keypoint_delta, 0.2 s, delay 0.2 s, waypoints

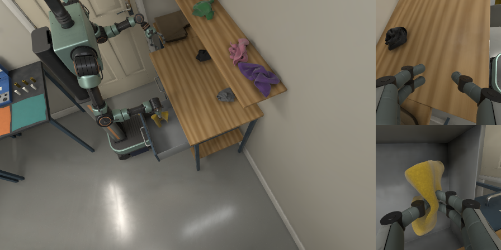R -307 1385 792, -11 95 29, -34 -31 88, 4, tips 0 -19 144, 12 1 145, -12 3 146. L -293 1227 1312, 56 74 -37, -79 33 -51, 44, tips 0 31 145, 12 -30 147, -12 -30 146. Base. Camera 2148, -6 90 44, 100 6 0

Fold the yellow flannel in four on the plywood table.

R502527490494496514498496506t500519492i500485492m500484492 L500500500497502498504499503t500500500i500500500m500500500 B500500500
